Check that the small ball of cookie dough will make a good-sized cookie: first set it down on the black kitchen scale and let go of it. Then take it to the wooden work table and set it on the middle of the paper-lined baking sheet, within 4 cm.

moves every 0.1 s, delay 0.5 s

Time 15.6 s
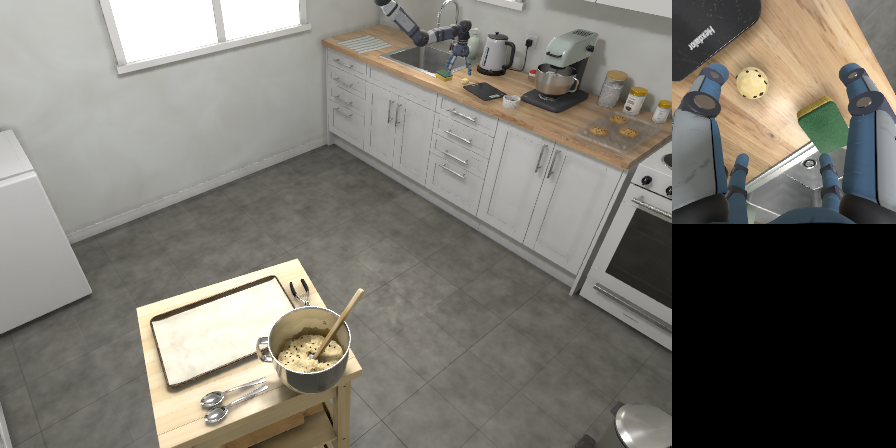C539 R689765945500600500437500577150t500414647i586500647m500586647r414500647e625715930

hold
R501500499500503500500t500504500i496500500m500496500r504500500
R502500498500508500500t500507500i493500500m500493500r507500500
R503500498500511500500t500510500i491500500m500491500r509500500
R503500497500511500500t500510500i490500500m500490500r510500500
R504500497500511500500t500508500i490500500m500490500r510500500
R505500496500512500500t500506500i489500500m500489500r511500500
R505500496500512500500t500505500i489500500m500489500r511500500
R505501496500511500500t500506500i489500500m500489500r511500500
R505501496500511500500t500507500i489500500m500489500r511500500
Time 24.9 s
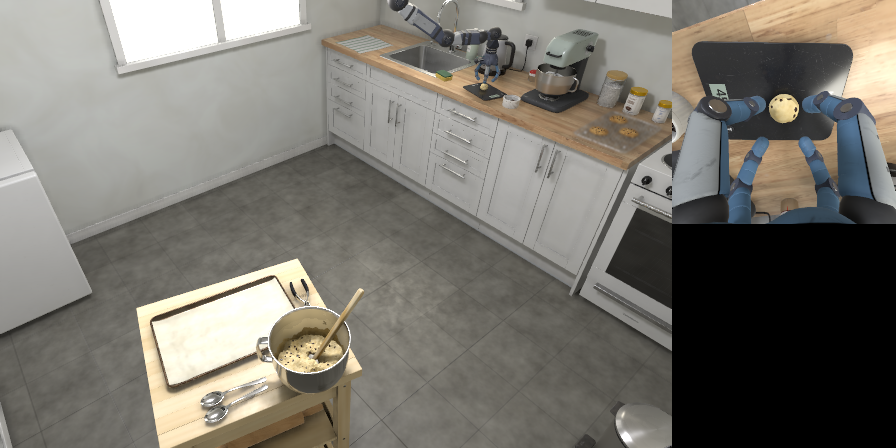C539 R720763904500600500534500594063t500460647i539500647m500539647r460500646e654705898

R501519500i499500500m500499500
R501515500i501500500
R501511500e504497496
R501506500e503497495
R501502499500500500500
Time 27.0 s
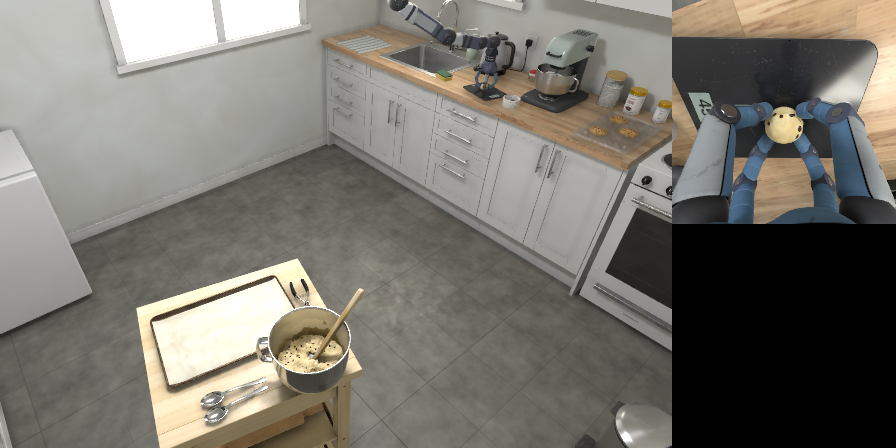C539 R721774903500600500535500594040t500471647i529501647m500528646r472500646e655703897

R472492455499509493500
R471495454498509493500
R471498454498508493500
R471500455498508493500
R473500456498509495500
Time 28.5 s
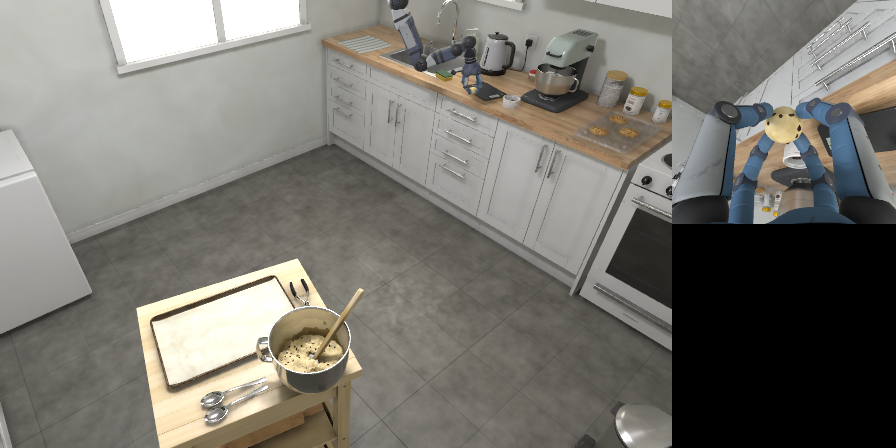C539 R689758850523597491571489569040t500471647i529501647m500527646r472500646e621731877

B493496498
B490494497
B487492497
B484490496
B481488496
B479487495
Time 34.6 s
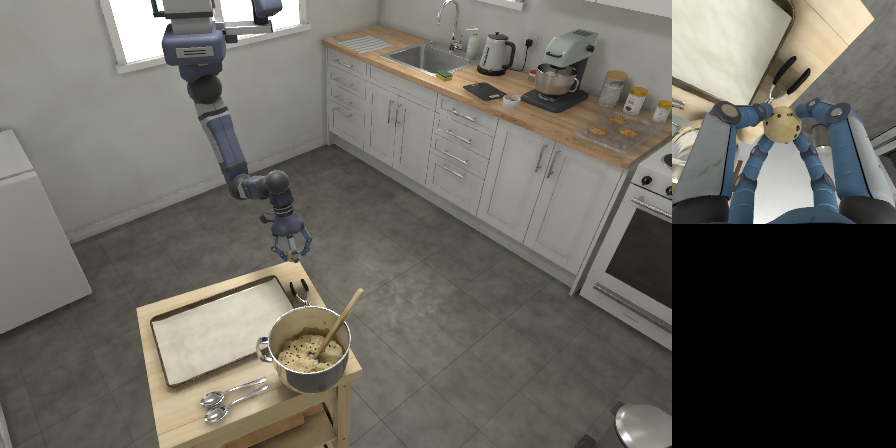C539 R472758520516597481596490527040t500472647i529501647m500527646r472500646e424731576

B481488495
B484490496
B486491497
B489493497
B492495498
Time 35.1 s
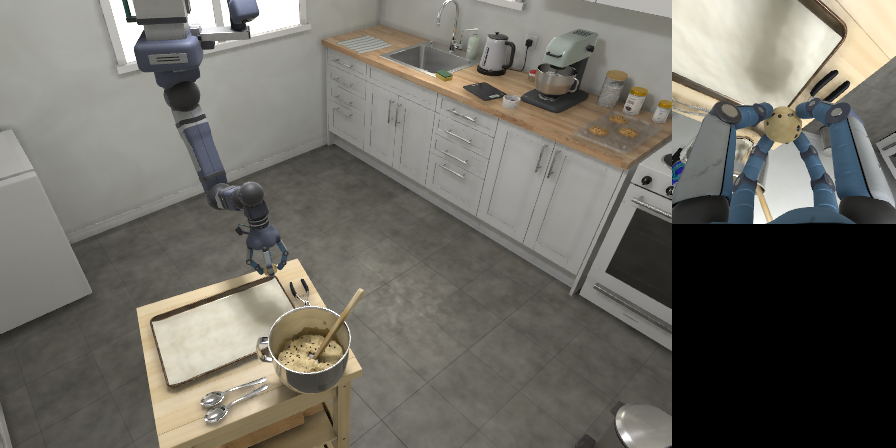C539 R455758505515597480596490524040t500472647i529501647m500527646r472500646e409731563

B495497499
hold
hold
hold
hold
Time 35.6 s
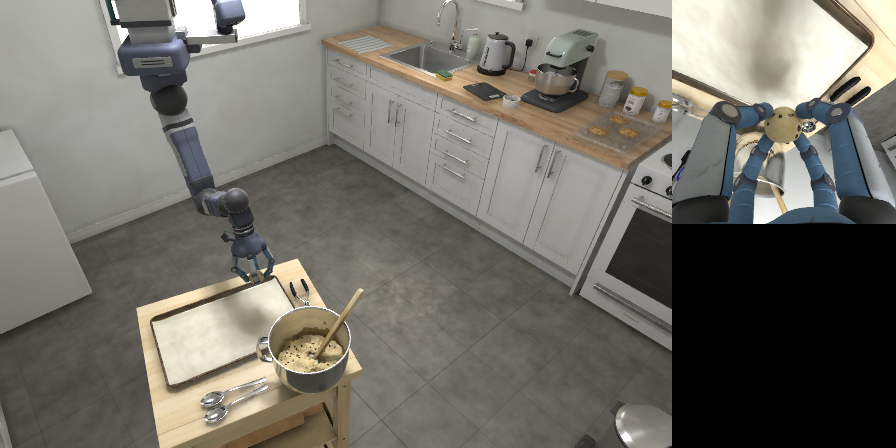C539 R446758497515597480597490523040t500472647i529501647m500527646r472500646e401731555

R491507493503501502500
R481515485506501505500
R472521477507501506500
R467526474506501506500
R467532474506500505500
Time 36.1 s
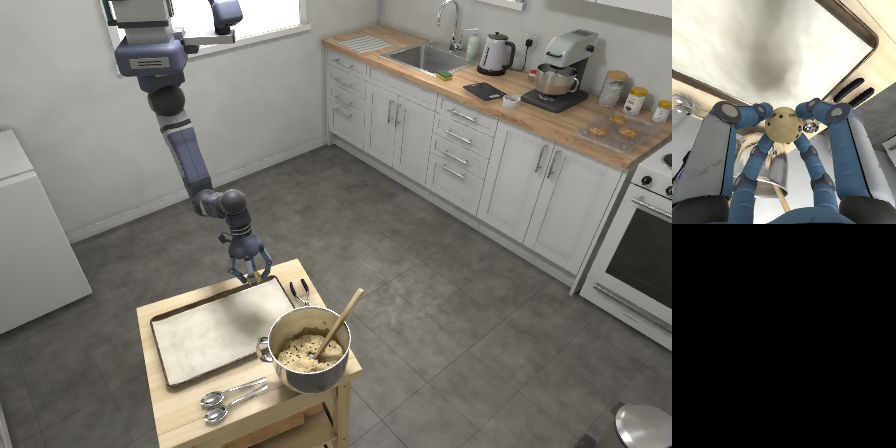C539 R445758496515597480597490523040t500472647i529501647m500527646r472500646e400731555

R472536478506500504500
R480537484506500504500
R487537490506500504500
R494533494
R497527498501500501500
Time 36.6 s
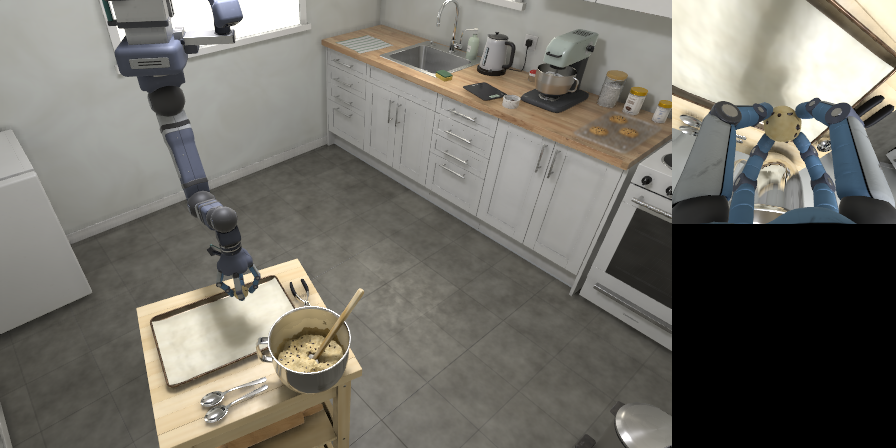C539 R434767488507599489598496520040t500472647i529501647m500527646r472500646e398729549

R499520501
R500514500
R500508500t500501499i498499499m500499500r501500500
Rt500498499i502499499m500503500r497500500
Rt500496500i504499500m500505500r495500500
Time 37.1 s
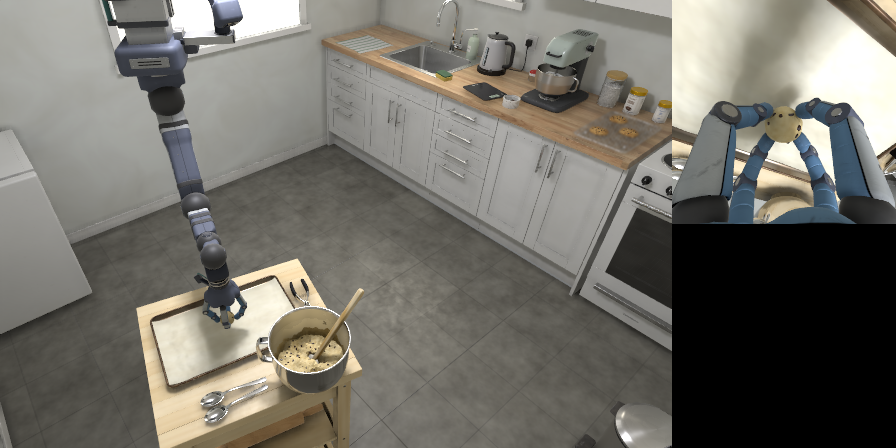C539 R424787480500600500598500520040t500472647i529501647m500527646r472500646e396726541

Rt500496500i504499500m500505500r495500500
Ri503500500
R501498500i502500500
R501489500t500496500i504500500m500504500r496500500
R500477500t500493500i507500500m500507500r493500500
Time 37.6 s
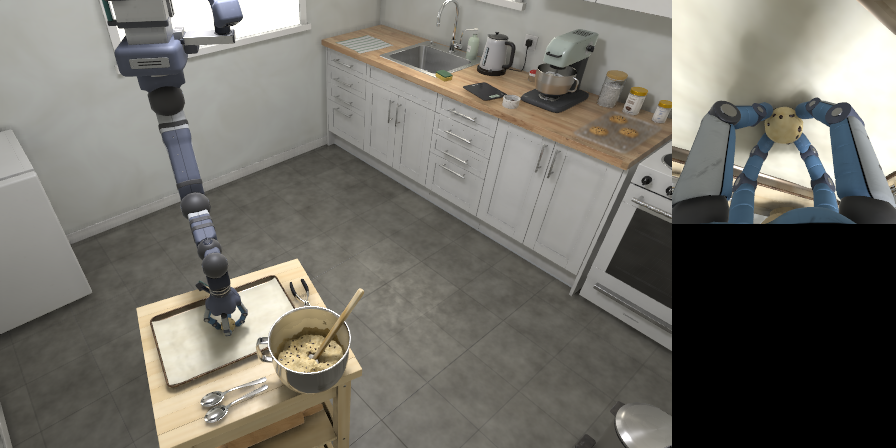C539 R423793480500600500598500521041t500471647i529501646m500528647r472500646e396725541

R500466500t500490500i510500500m500510500r490500500
R500459500t500489500i511500500m500511500r489500500
R500459499t500492500i509500500m500509500r491500500
R500464500500500500500
R500471500498500499500
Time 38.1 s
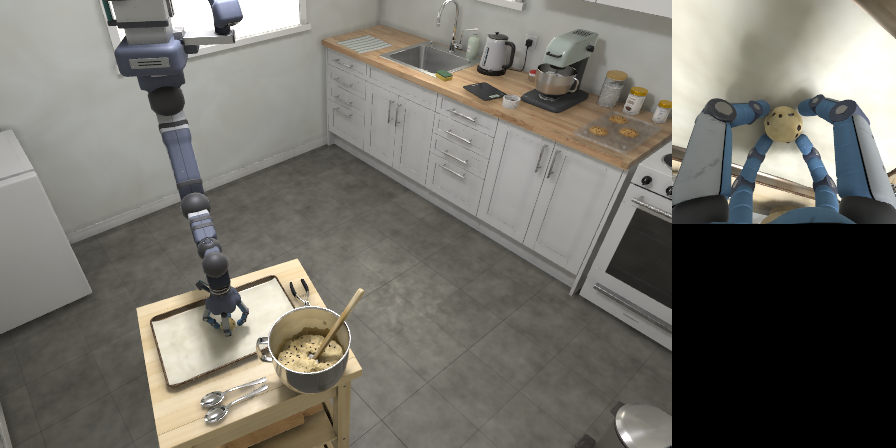C539 R424791480500600500598500521052t500466647i534500646m500534647r466500646e396725541

R500479500496500498500
R499490501497500498500
R500497500
hold
hold
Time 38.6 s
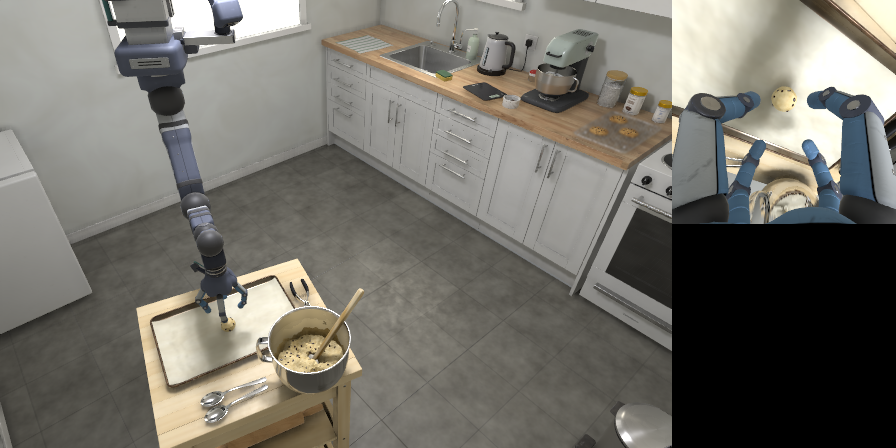C539 R423771480500600499598500521078t500453647i547500646m500547647r453500647e397725540

hold
hold
hold
hold
hold
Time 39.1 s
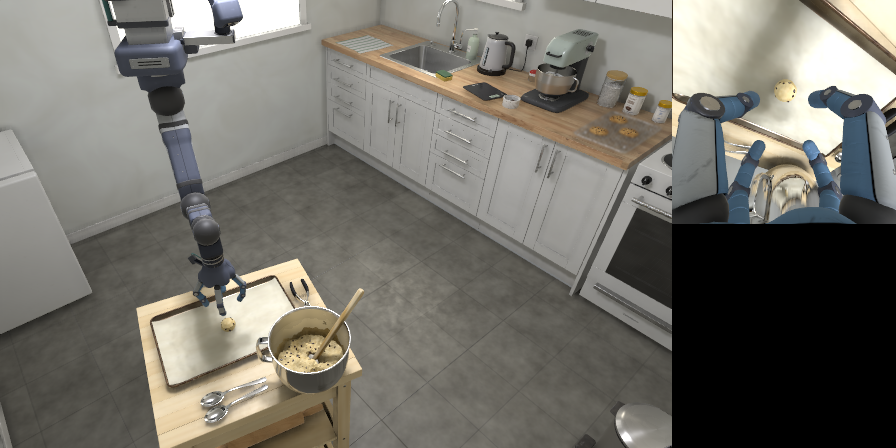C539 R423766480503600495598498520079t500452647i548500646m500547647r452500646e396725541

hold
hold
hold
hold
hold
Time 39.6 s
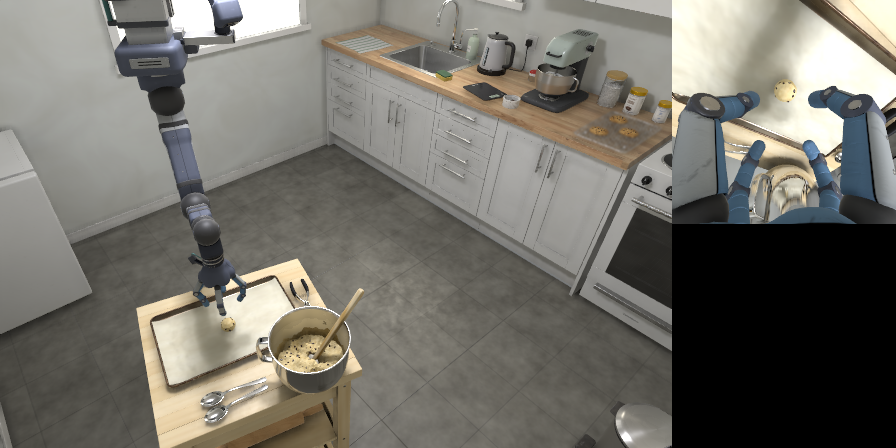C539 R423766480503600495598498521079t500452647i548500646m500547647r452500646e396725541

hold
hold
hold
hold
hold
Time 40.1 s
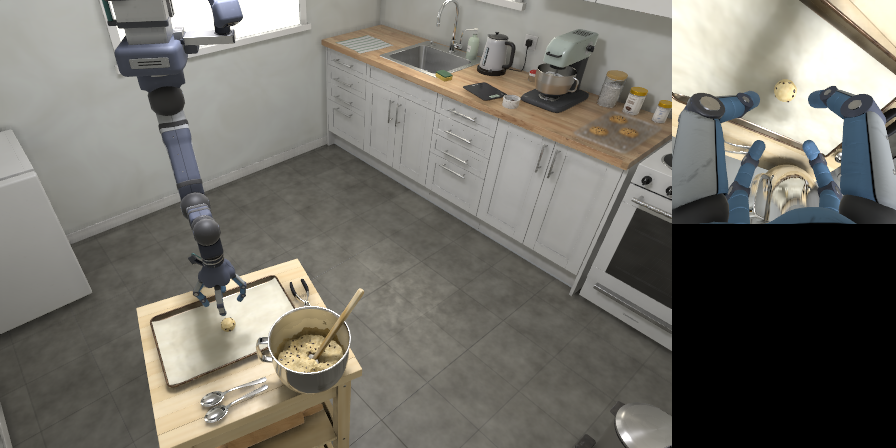C539 R423766480503600495598498521079t500452647i548500646m500547647r452500646e396725541

done
